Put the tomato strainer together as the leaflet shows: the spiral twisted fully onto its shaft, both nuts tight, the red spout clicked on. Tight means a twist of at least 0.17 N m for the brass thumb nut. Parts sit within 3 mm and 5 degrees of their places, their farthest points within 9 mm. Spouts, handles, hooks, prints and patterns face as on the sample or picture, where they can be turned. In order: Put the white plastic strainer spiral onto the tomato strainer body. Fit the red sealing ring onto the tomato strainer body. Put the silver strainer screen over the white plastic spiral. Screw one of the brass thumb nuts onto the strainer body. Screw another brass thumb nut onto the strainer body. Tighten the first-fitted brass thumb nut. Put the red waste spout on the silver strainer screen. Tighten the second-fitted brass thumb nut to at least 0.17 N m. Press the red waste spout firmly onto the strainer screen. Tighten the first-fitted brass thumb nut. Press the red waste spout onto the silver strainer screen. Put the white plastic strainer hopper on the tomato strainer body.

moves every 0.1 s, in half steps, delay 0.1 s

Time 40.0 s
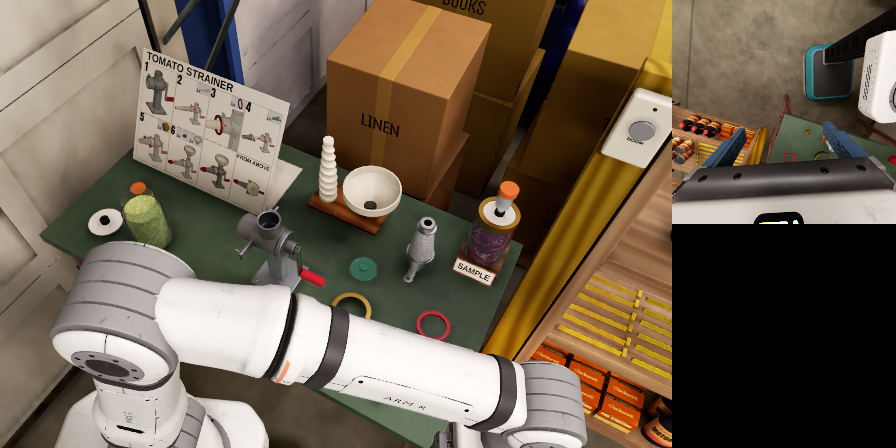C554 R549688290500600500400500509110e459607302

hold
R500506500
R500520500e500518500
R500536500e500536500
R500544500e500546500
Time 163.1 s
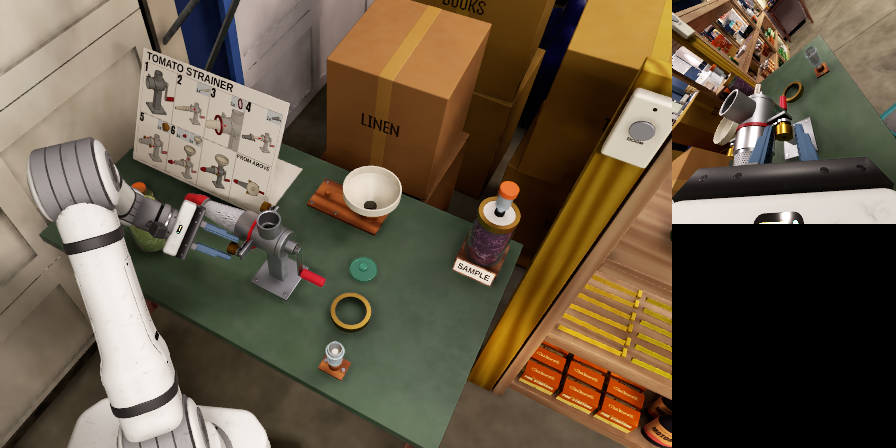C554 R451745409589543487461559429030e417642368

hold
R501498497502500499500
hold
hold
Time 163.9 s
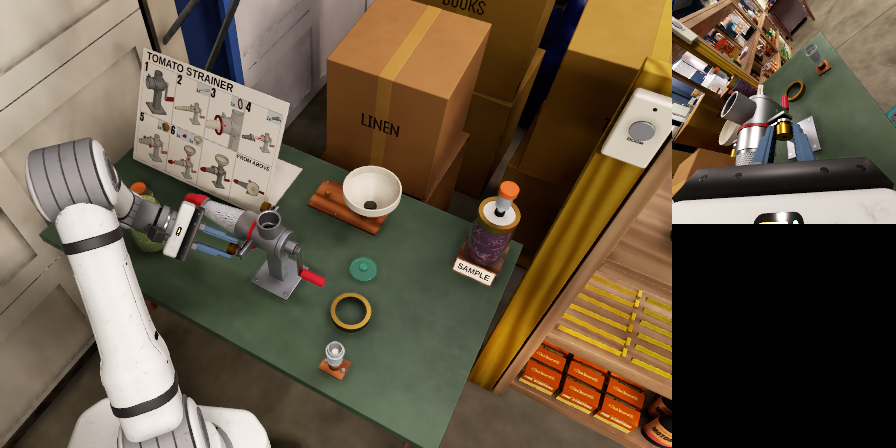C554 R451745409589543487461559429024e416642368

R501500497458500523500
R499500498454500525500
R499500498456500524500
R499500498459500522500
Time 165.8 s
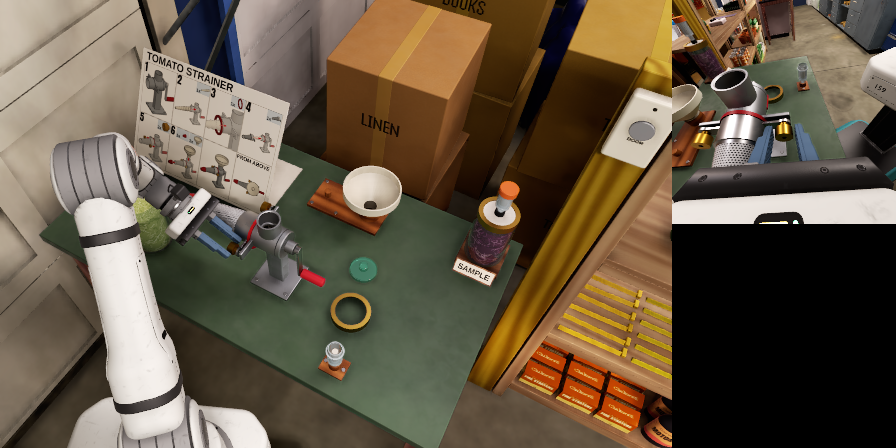C554 R451745409576553462452506412030e422644371

R499500498525500486500
R500500500533500481500
R500500500540500477500
R500500500544500476500
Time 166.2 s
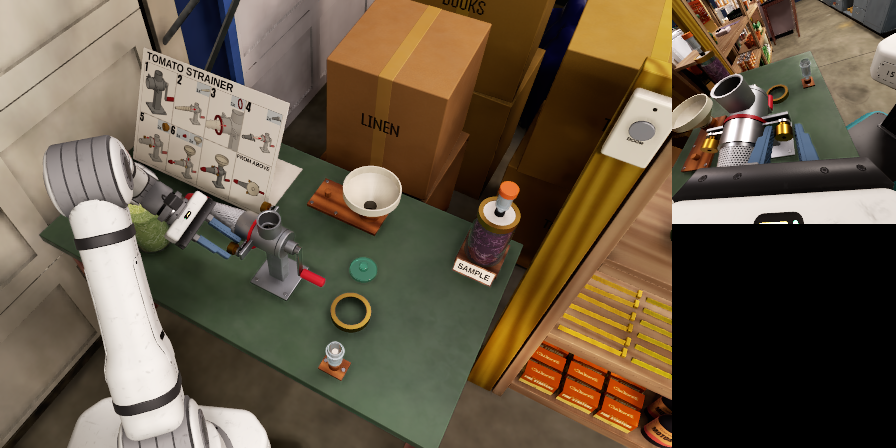C554 R451745409581551470453524415030e421643369

R500500500544500476500
R500498500538500478500
R500498500528500484500
R500500500518500491486
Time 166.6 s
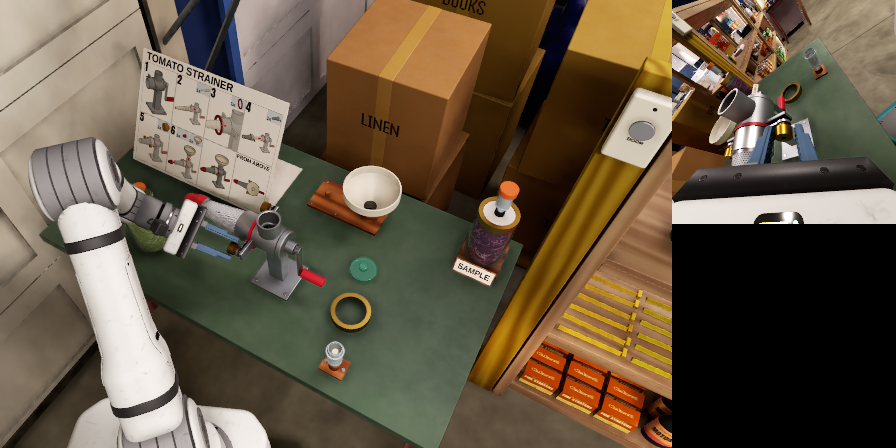C554 R451745409589544485460556428030e417642368

hold
R499500498502500499500
hold
hold
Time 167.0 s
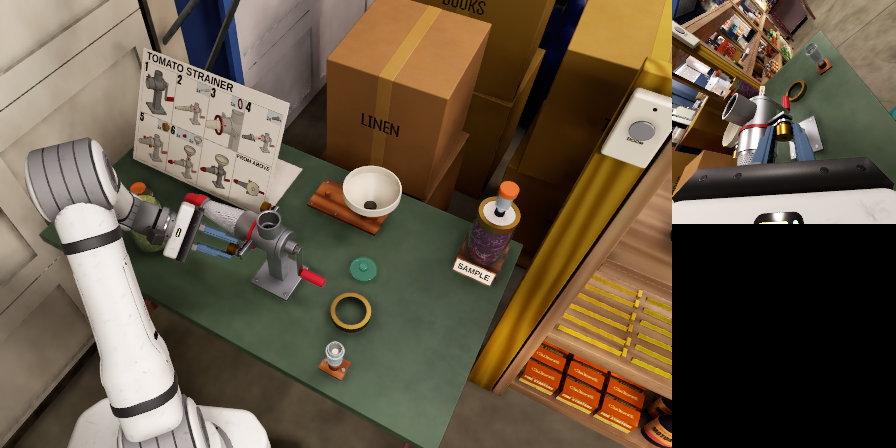C554 R451745409591541489463564433024e416643368

R499500498495500503491
R499500498487500506500
R499500498475500514500
R499500498464500518500
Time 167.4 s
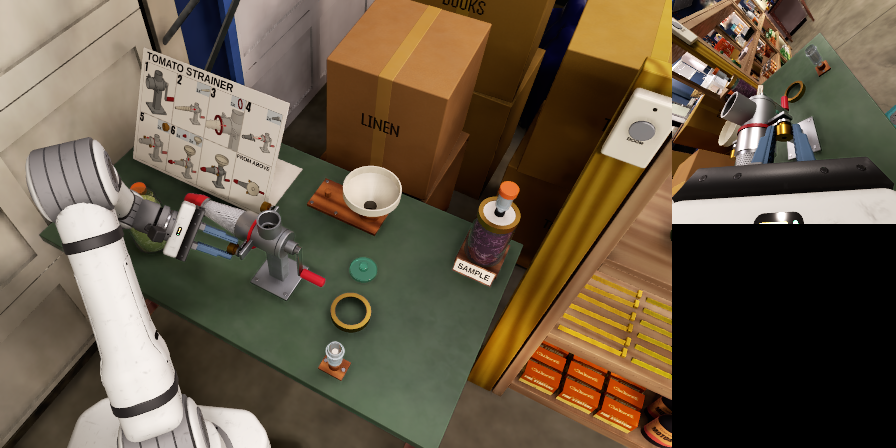C554 R451745409589543486461559429024e416642368

R499500498458500523500
R499500498454500525500
R499500498456500524500
R499500498461500521500
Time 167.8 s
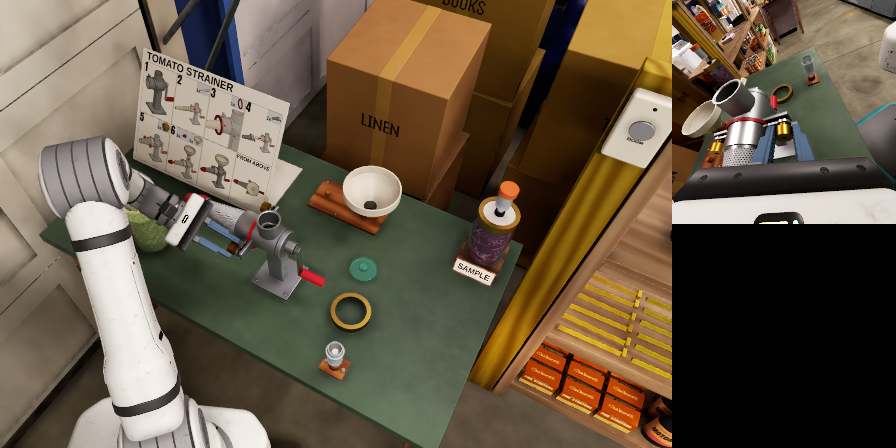C554 R451745409581551472454528416024e420642369

R499500498472500516500
R499500498482500509500
R499500498492500505500
hold
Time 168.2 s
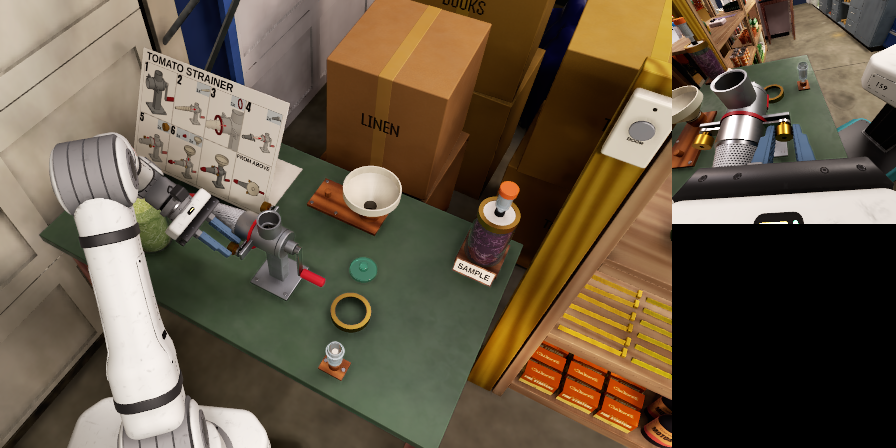C554 R451745409576553462452507413024e422644371

hold
R500500500
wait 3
R500500500500500500510
R500500500500500500506
hold
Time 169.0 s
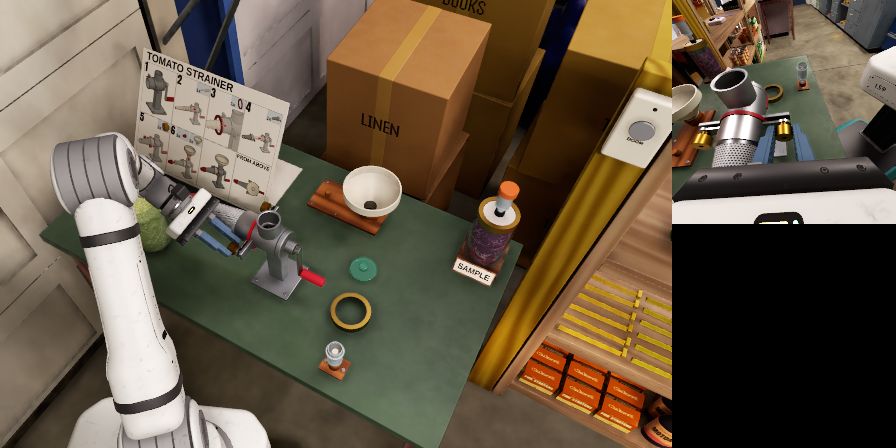C554 R451745409576553462452506413024e422644371

hold
hold
hold
R499498498503500498500
R499498498507500496500
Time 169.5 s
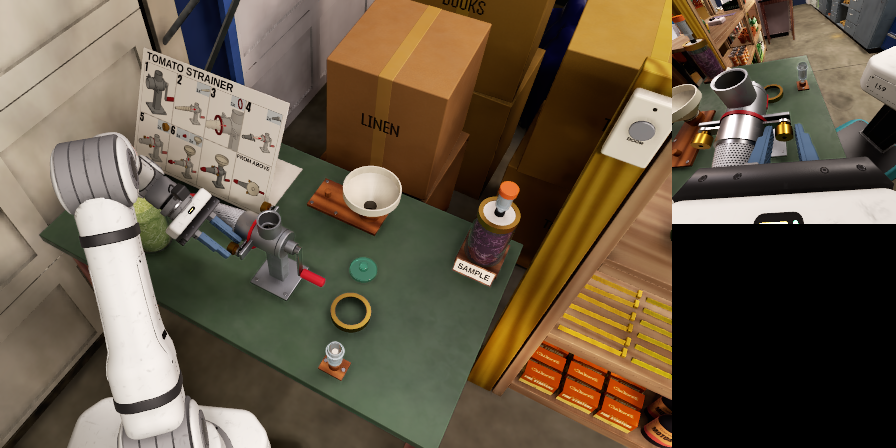C554 R451745409576553462452507413030e422644371

R500500500512500492500
R500500500515500493500
R500500500513498494500
R500498500510500493500
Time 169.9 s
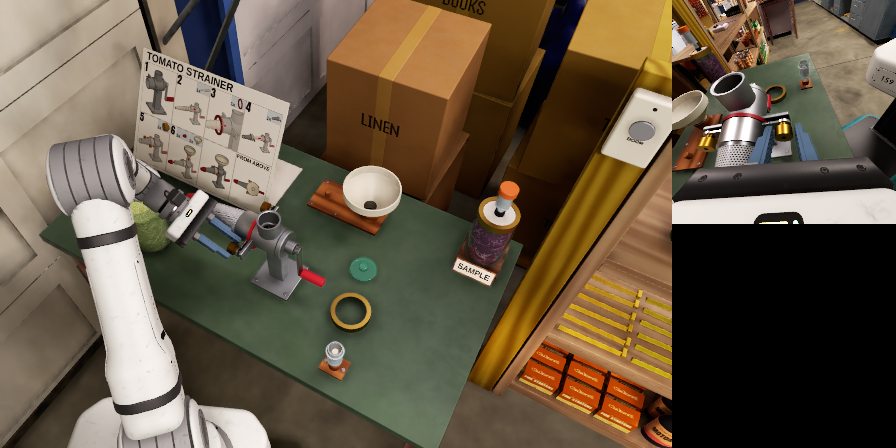C554 R451745409578553467452516414030e422643370

R500500500
R500500500502500499500
hold
hold
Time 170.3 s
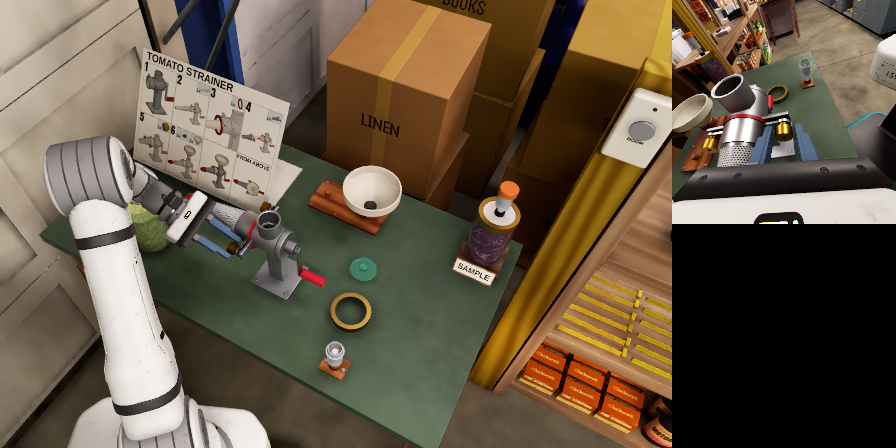C554 R451745409580552469453520414030e421643370

R500500500500500500497
hold
hold
R498500497
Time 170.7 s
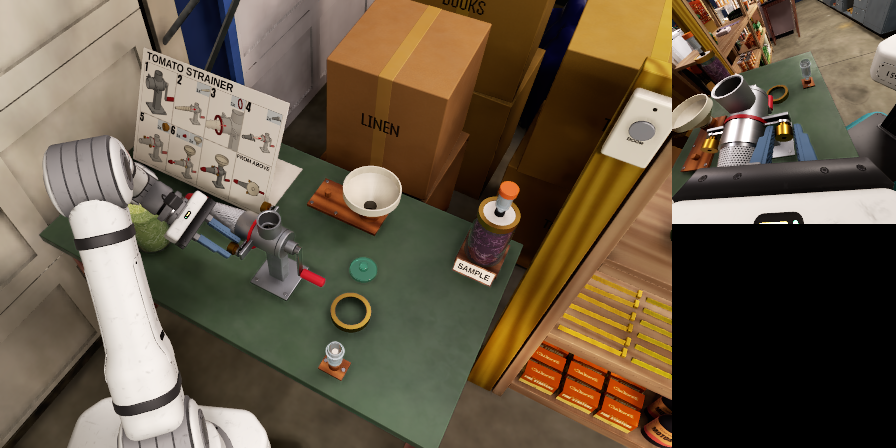C554 R451745409580552469453520414027e421643370

R498504497
R499520498
R501536502
R503532505
R503508505
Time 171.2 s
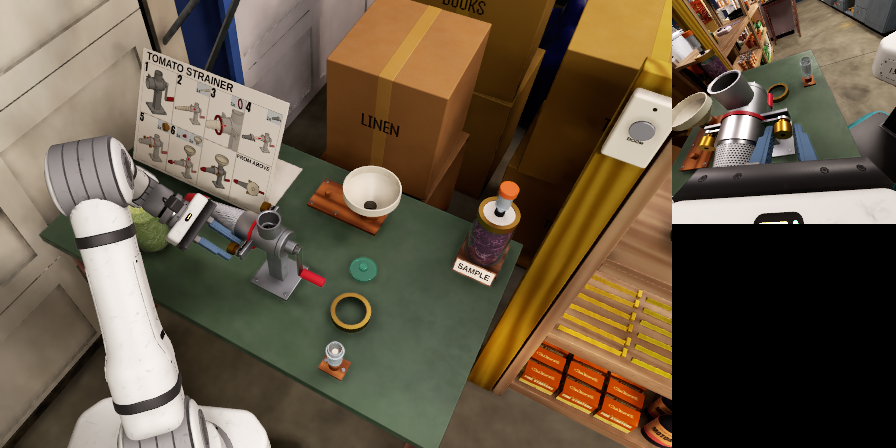C554 R451748409580551469453521414027e421645372

R500470500
R496448493
R495458489
R496488491
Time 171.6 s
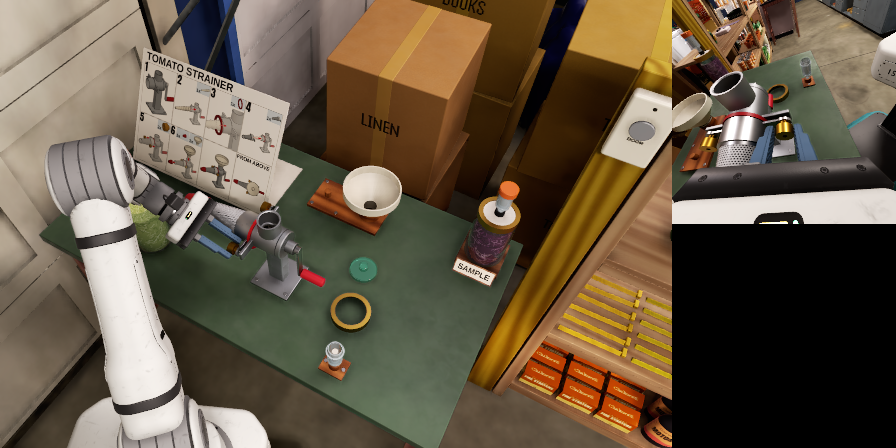C554 R451745409580552469453520414027e421643370

R500528500
R503554508
R504542509
R503512508
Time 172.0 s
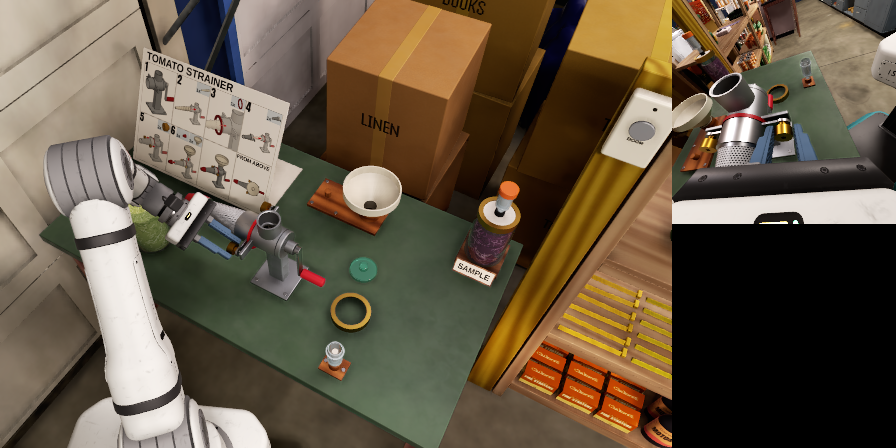C554 R451748409580552469453521414027e421644371

R499472498
R496448493
R495458489
R495488489
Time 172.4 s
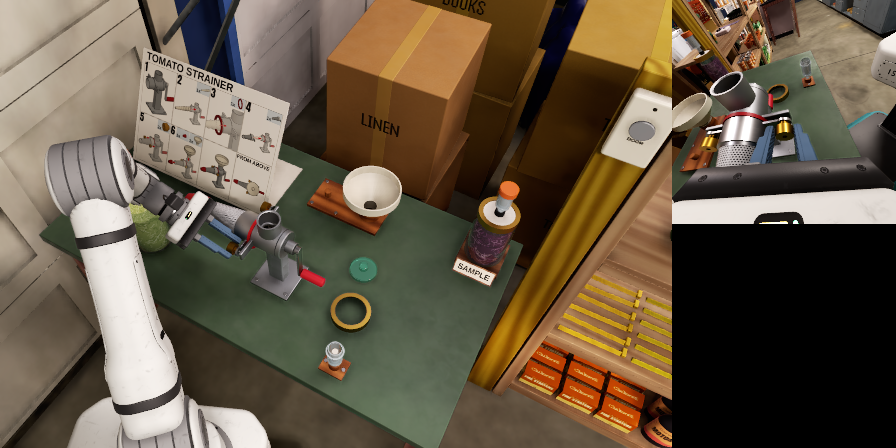C554 R451745409580552469453520414027e421643370

R498528497
R500554504
R502544506
R500518504
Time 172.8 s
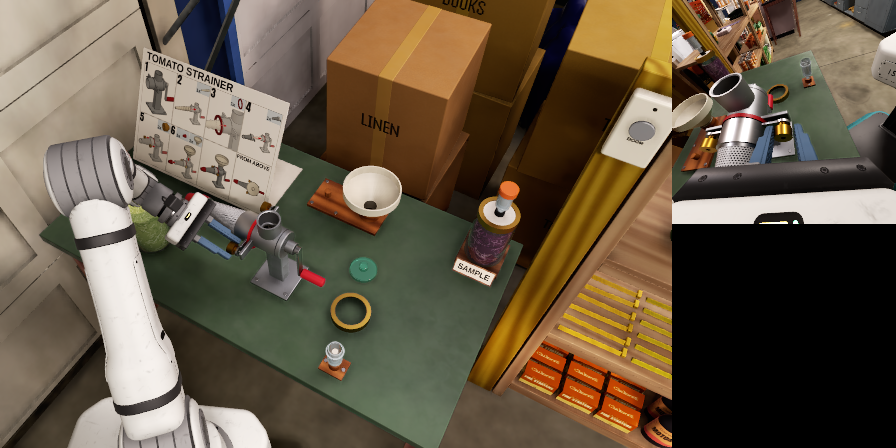C554 R451748409580552469453521414028e421644371

hold
hold
hold
R499500498
R498496494
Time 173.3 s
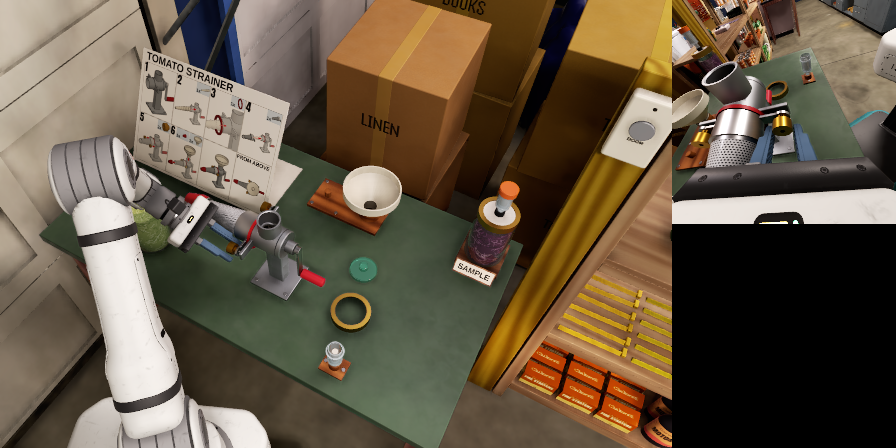C554 R451750409580552469453520414027e421646373

R495472489
R494448487
R496456491
R501484502
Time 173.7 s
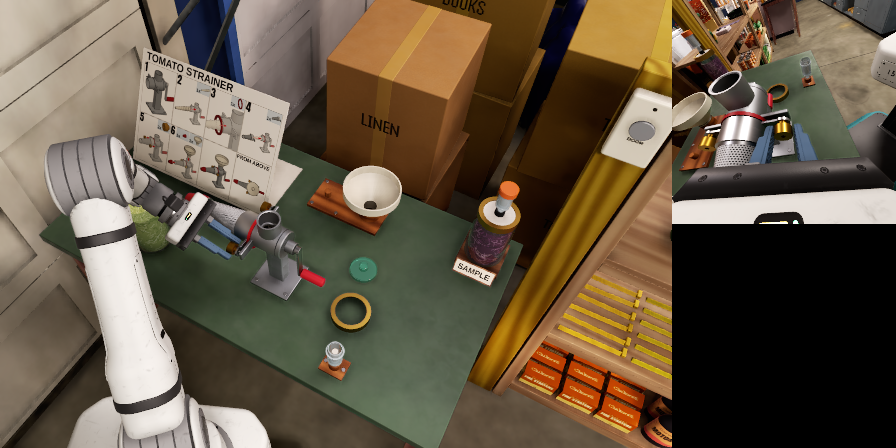C554 R450745408580552469453520414027e421642369

R507524510
R508550512
R503542505
R498514497
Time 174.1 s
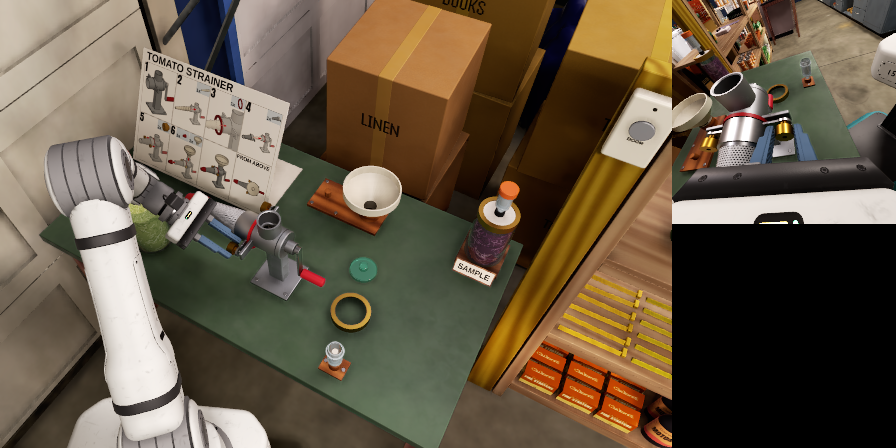C554 R451748409580552468453520414027e421644372

R494474487
R493450485
R496456491
R501484502
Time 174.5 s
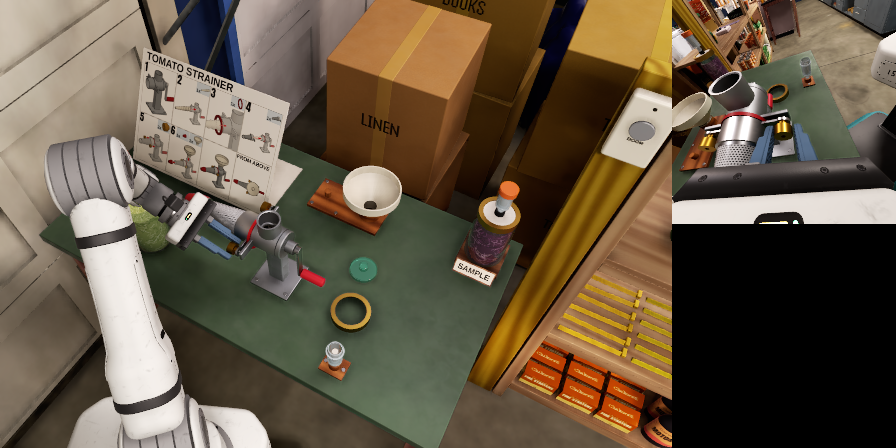C554 R450745408580552469453520414027e421642369

R505524511
R507550515
R507540510
R504518507
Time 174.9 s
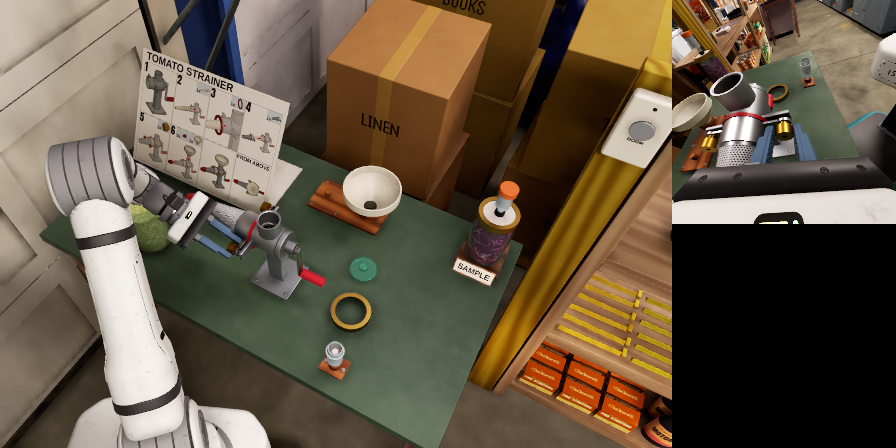C554 R451748409580552468453520414027e421645372

hold
hold
hold
hold
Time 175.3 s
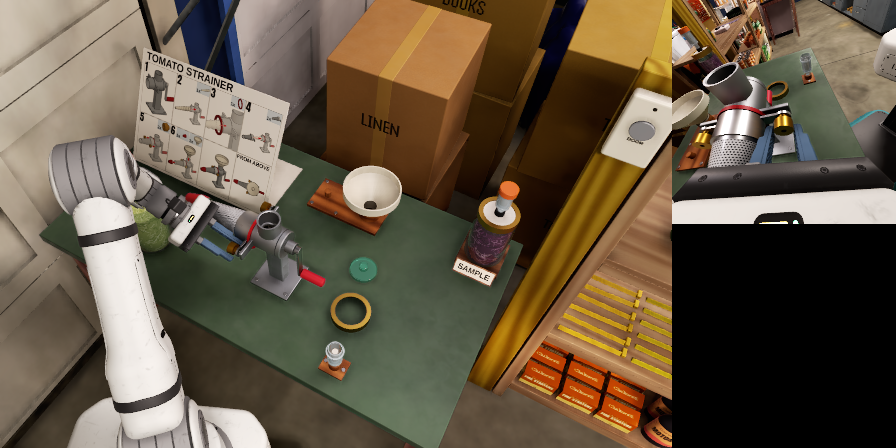C554 R451750410579552468453520414027e421646373

R499502498
R496498493
R492472488
R493448485
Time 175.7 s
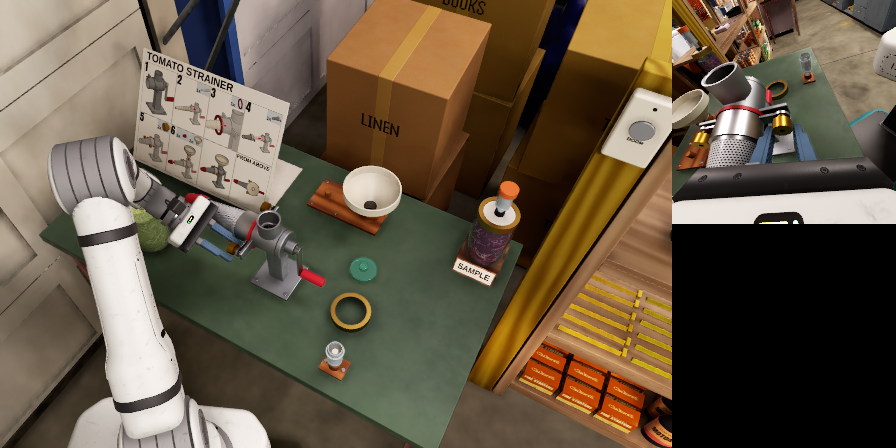C554 R451750409580552469453520414027e421645373

R495454492
R501482502
R504520509
R506550513
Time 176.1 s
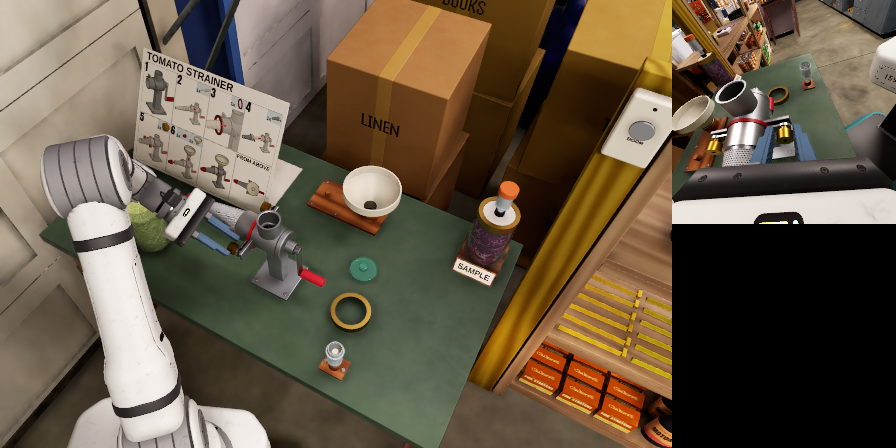C554 R450743408580552469453520414027e421641368

R508544512
hold
hold
hold
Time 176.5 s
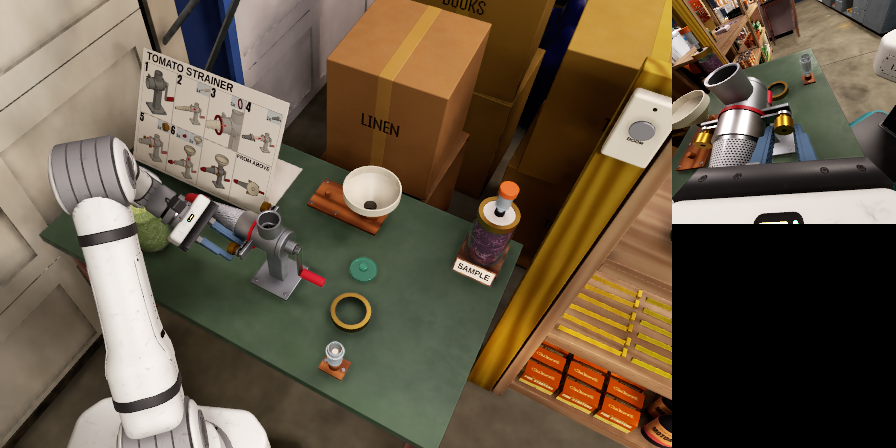C554 R451749410580552468453520414027e421646373

R500504496
R496500491
R493474485
R492448484
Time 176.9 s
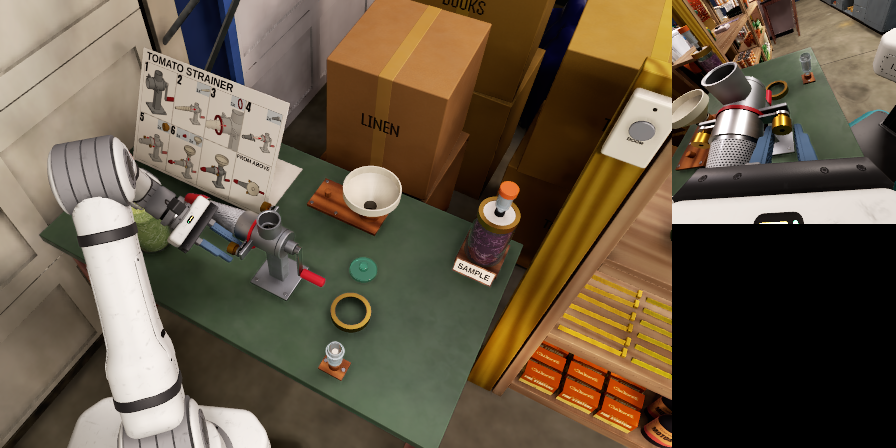C554 R451750409580552469453520414027e421645372

R495450492
R501478502
R505518511
R507550515
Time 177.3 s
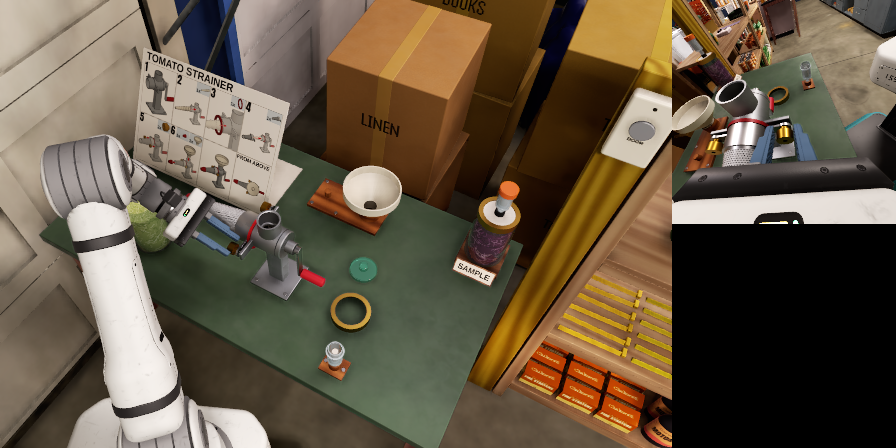C554 R451743408580552469453520414027e422641368

R507548510
R501522502
hold
R501502497
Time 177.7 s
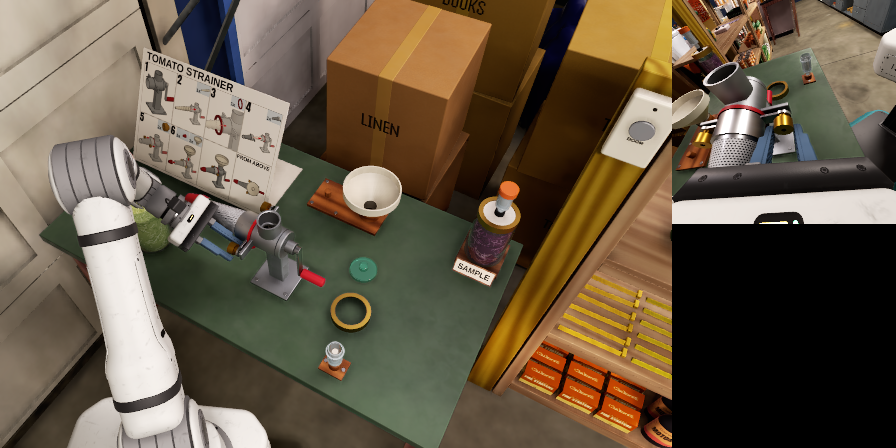C554 R451750410580552469453520414027e421646373

hold
hold
R499496498497500502503
R499492498492500503500
R498484497489500505500
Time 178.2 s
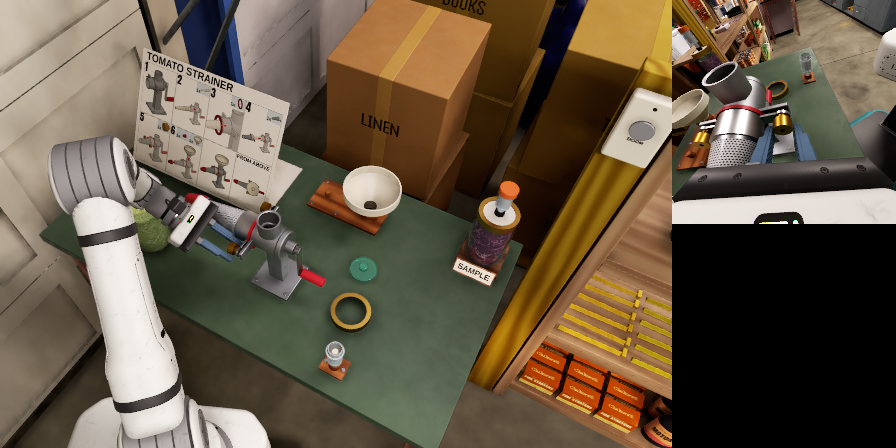C554 R451750409579552468453520414030e421645373

R498480497485500507500
R498480497487500509500
R501486497490500507500
R501492497495500503500
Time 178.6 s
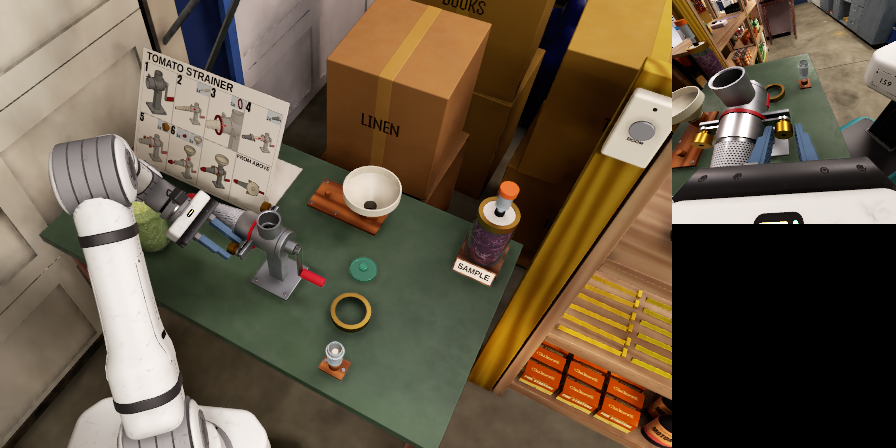C554 R450746409577553464452509413030e422644372

R502496499498500501488
R500498500
hold
hold
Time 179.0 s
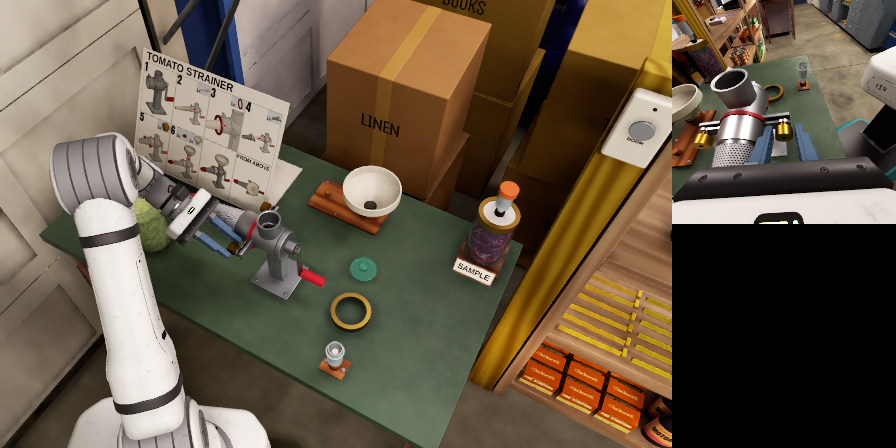C554 R451745409576553462452507412028e422644371

hold
hold
hold
R499500498507500496500
R499500498515500490500
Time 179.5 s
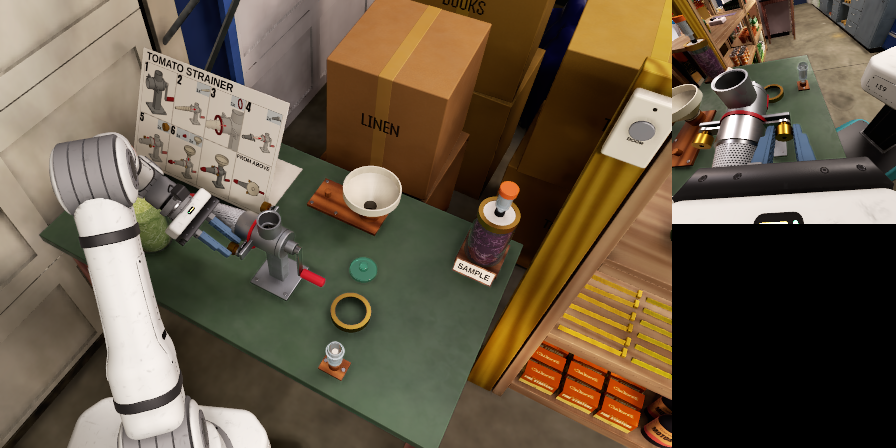C554 R451745409576553463452507412024e422644371

R499500498531500482500
R499500498543500474500
R500500500553500471500
R500500500556500469500
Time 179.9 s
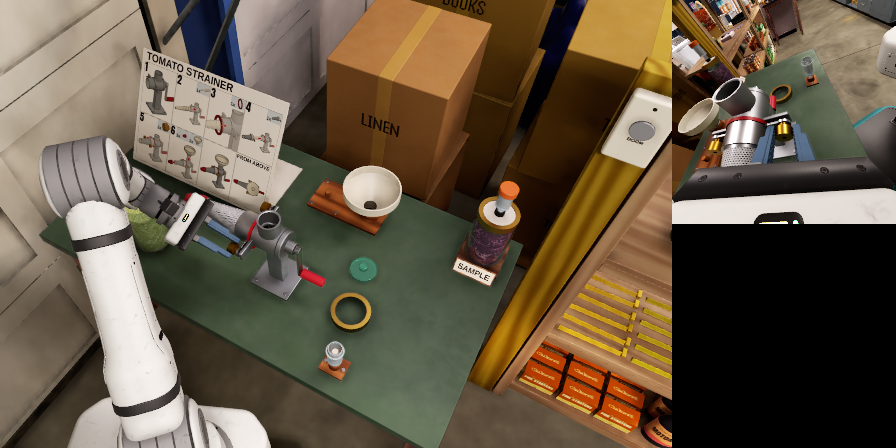C554 R451745409583550475455534417024e420642369

R500500500558500467500
R500500500559500469500
R500500500559500469500
R500500500557500470500
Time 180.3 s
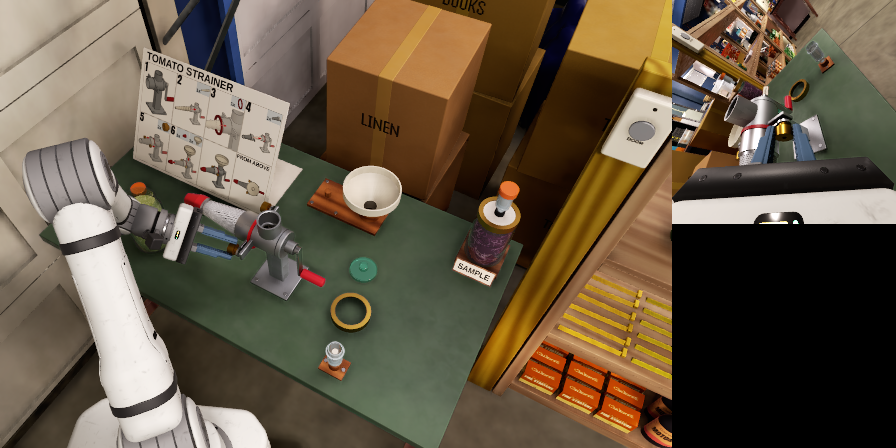C554 R451745409593536493467572439024e415643368

R500500500554500470500
R500500500551500472500
R500500500541500478500
R499500498528500484500
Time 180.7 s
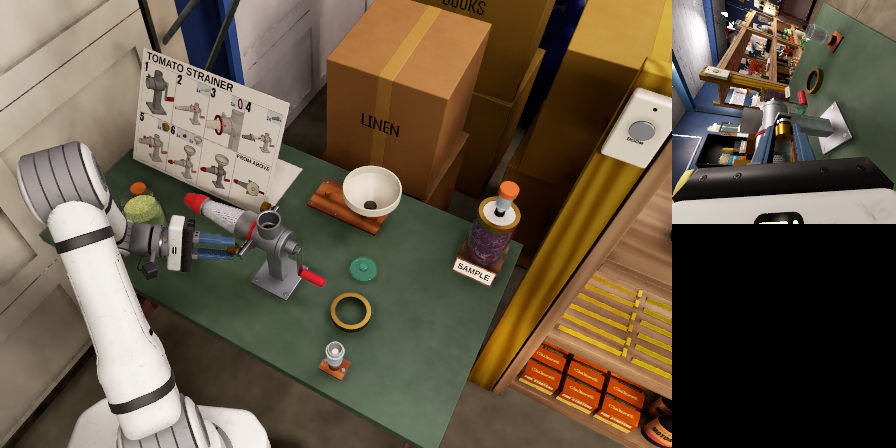C554 R451745409598518503484594469024e410648372

hold
R499500498
hold
hold
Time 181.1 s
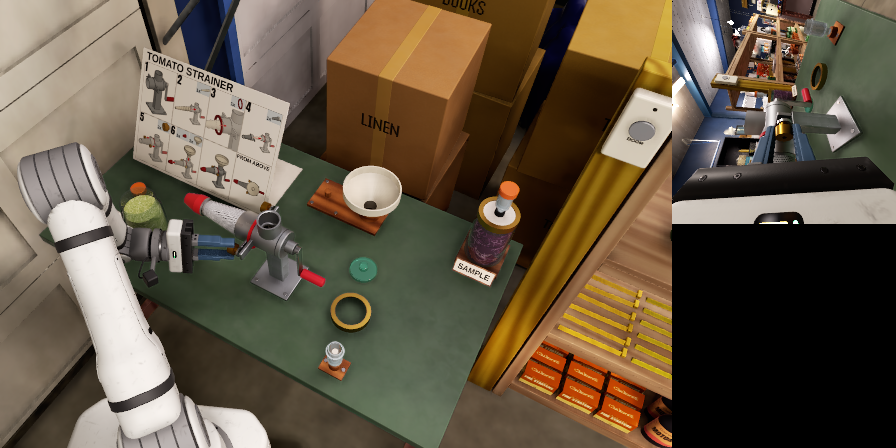C554 R451745409599513504488597477024e408651374

R499500498502500499510
R499500498502500499506
hold
hold
R500498500497500502500
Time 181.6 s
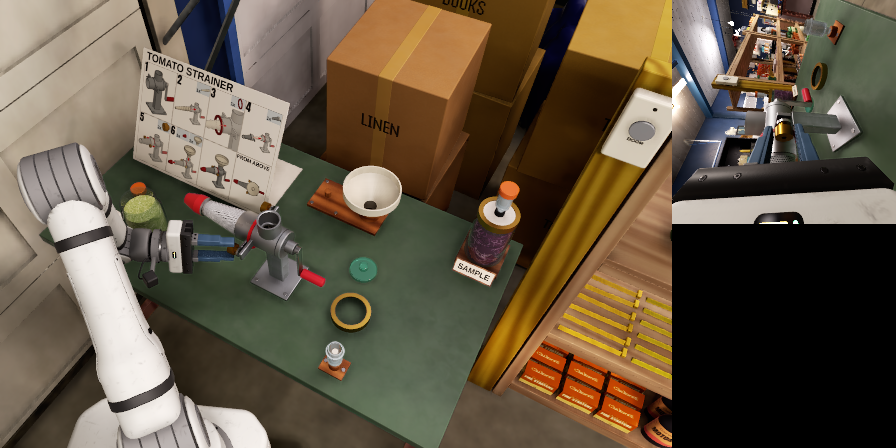C554 R451745409599513504488597478030e408651374

R500498500490500507500
R500500500479500511500
R500500500467500519500
R500500500457500526500
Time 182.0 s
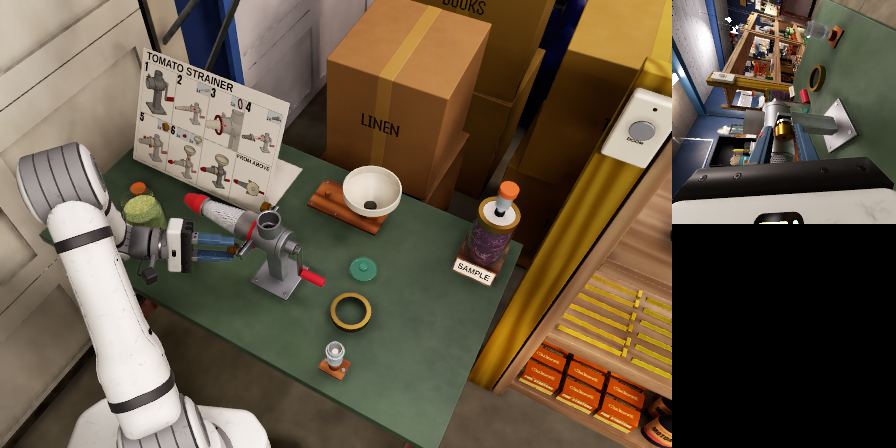C554 R451745409598517503484594470030e409649372

R502500499449500528500
R502500499447500529500
R500500500447500529500
R500500500447500529500
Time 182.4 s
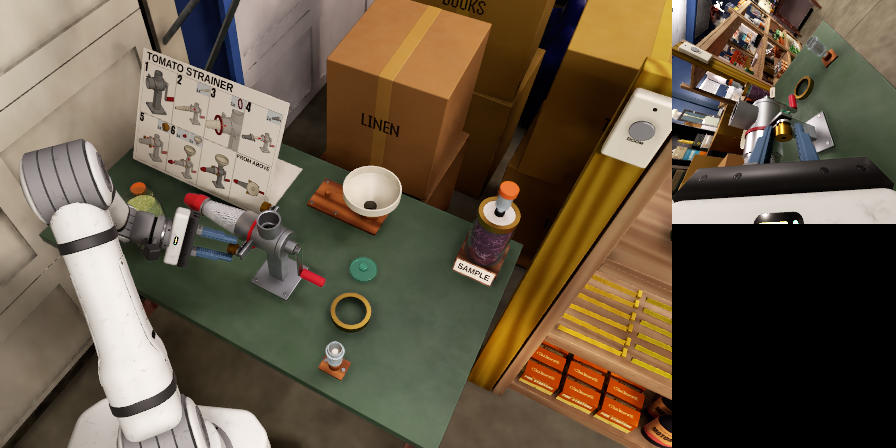C554 R451745408593536494468574441030e414644368

R500500500447500529500
R500500500447500529500
R500498500449500528500
R500498500454500525500
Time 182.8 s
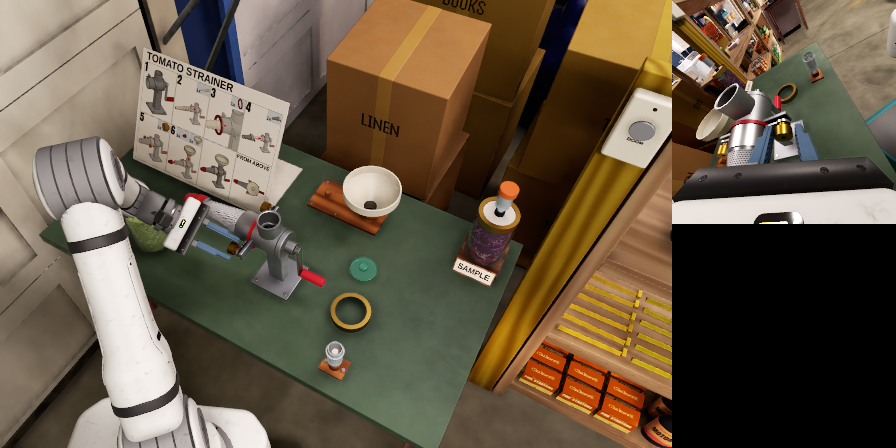C554 R451745408584549477456538419030e419642368

R500500500464500518500
R500500500477500512500
R500500500488500508500
R502500499497500502488
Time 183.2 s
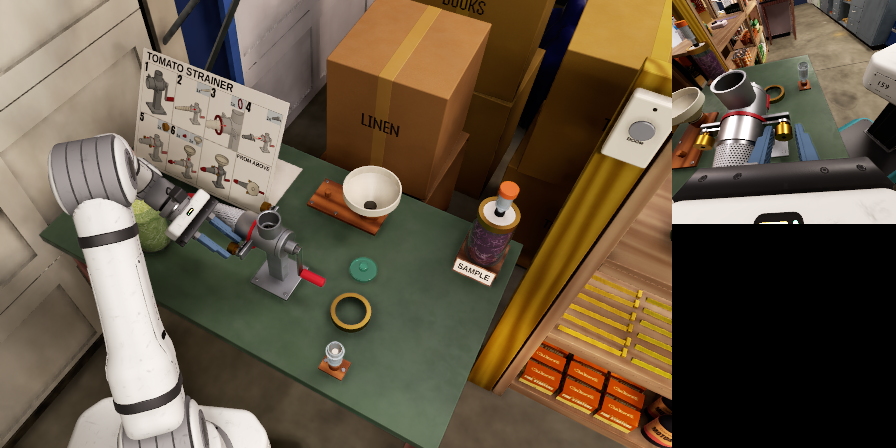C554 R450745409577553463452508413030e422644371

R501500497
hold
hold
R499498498503500498500
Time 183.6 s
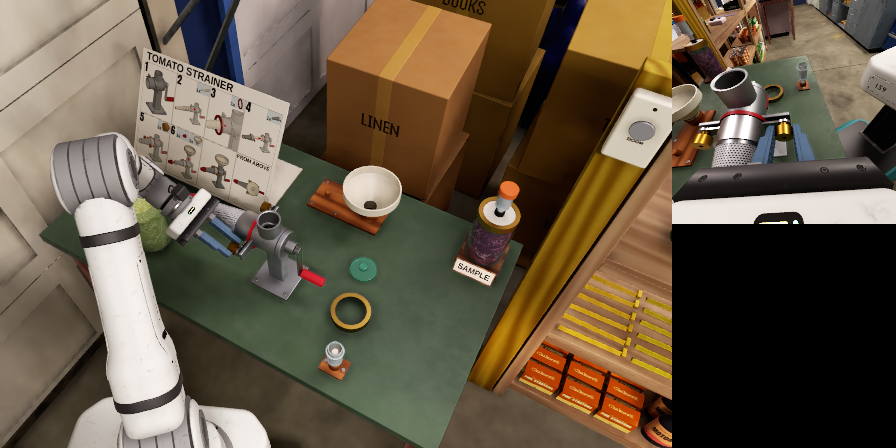C554 R451745409576553462452506412024e422644371

R499498498512500492500
R499500498526500485500
R499500498541500476500
R499500498551500472500
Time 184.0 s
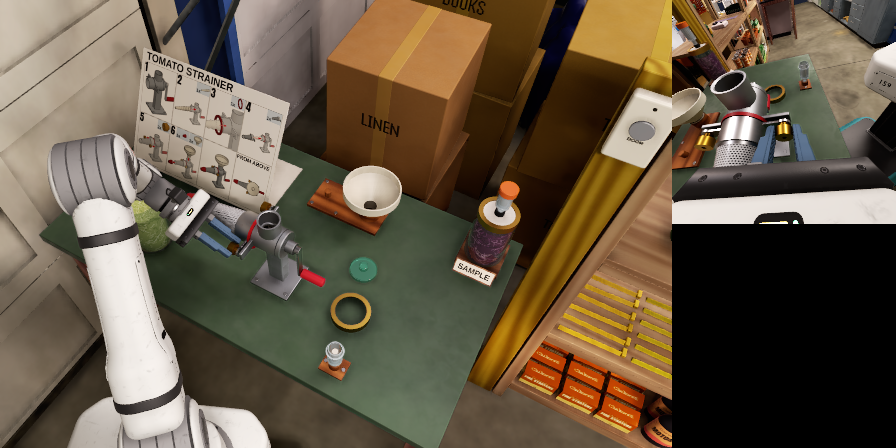C554 R451745409578552466453515413024e422643370

R499500498554500470500
R499500498547500474500
R499498498535500480500
R499498498521500489500
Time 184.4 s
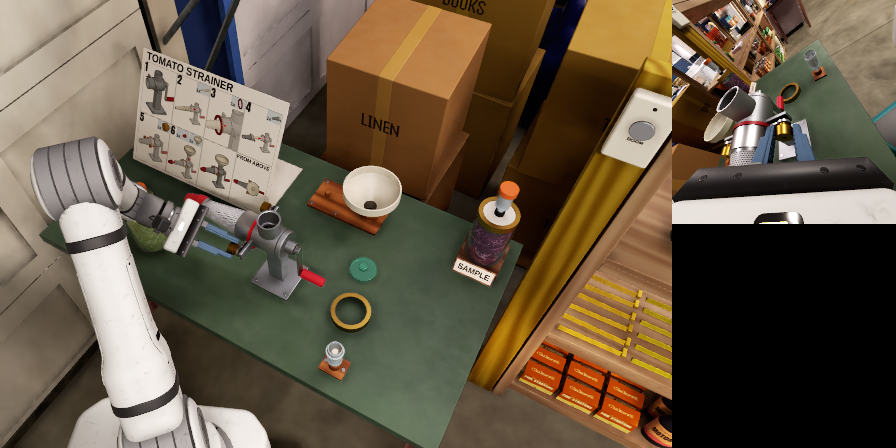C554 R451745409588545484459552425024e418642368

hold
hold
R499500498505500497510
R499500498503502498506
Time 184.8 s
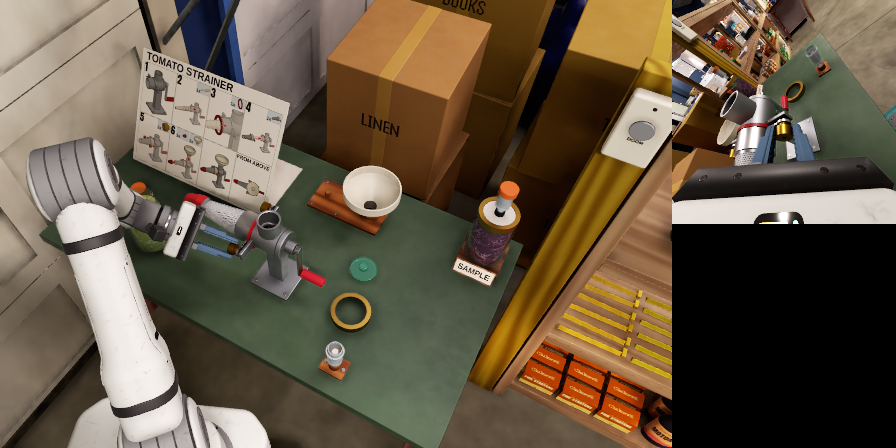C554 R451745409590542487462559429024e417642368

hold
R500498500502500499500
R500498500
hold
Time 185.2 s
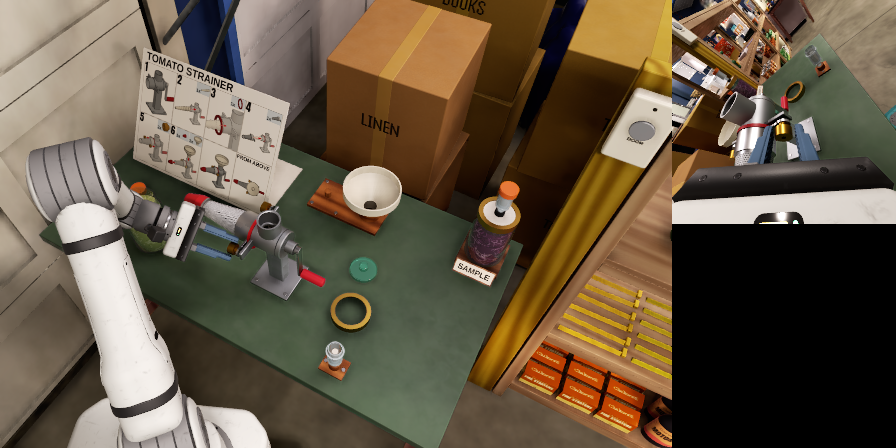C554 R451745408590542487462561430030e416643368

hold
R491496501
R482490502
R470478510495500503500
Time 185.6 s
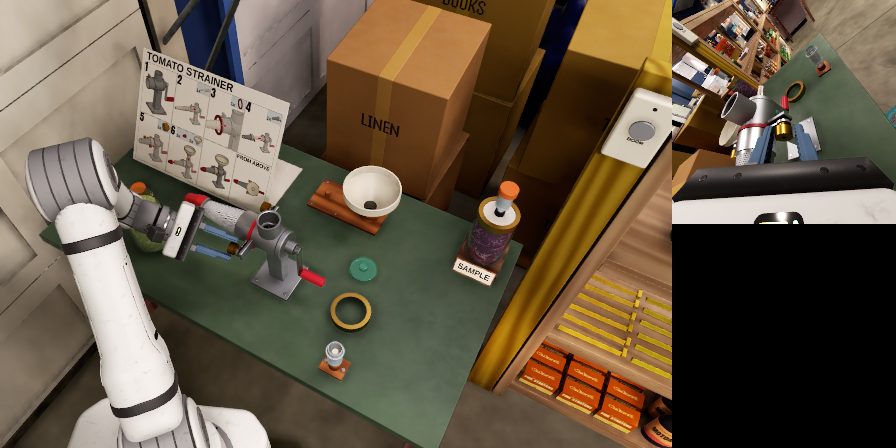C554 R450745409590542487462561430030e416642368

R465466520487500506500
R471452533474502512500
R483442547463502519500
R503446560454502525500
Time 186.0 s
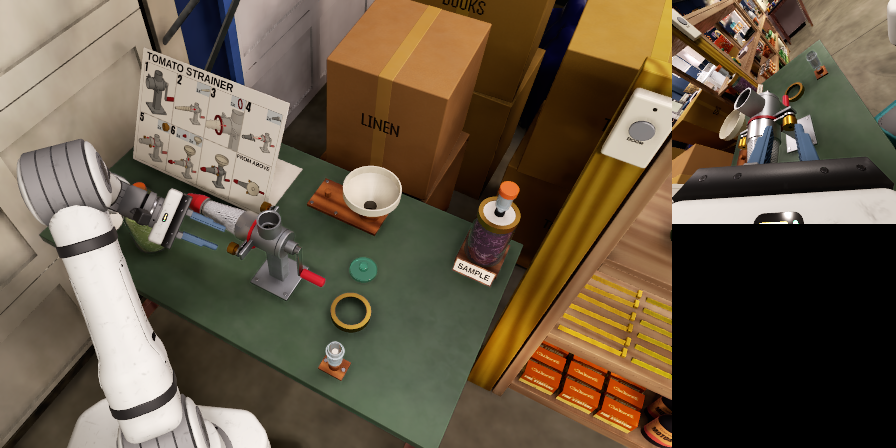C554 R444738413588544483459552425030e415641366

R520458568448500527500
R533478574446500528500
R541494574447500529500
R548510567449498528500
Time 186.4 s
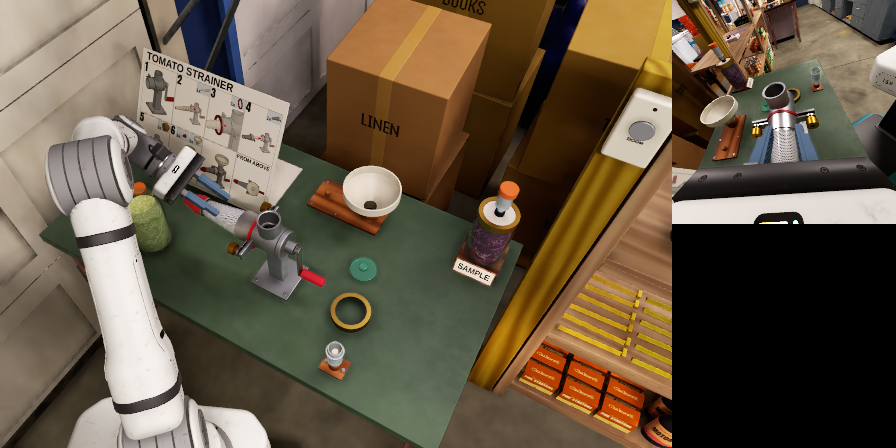C554 R446729427578551464452514413030e421646373

R549526557450498530500
R546544542452498529500
R542554528457498526500
R529548512468500521500
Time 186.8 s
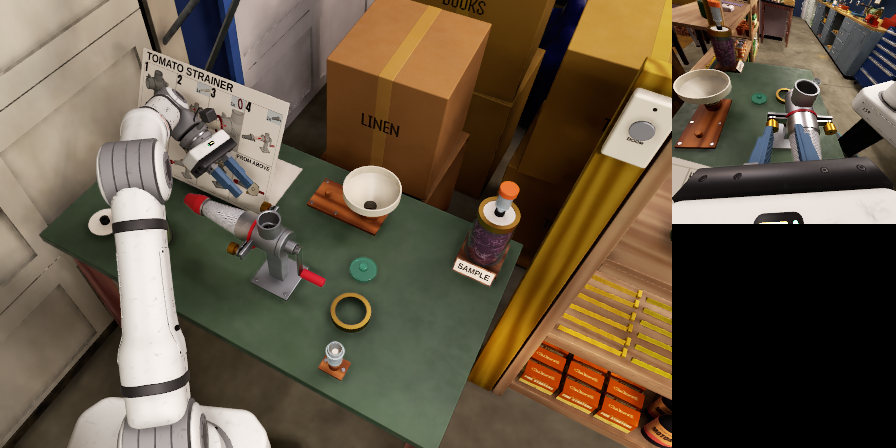C554 R456734439567550446454471416030e429662388

R518532502480500513500
R509516499492500505500
hold
hold
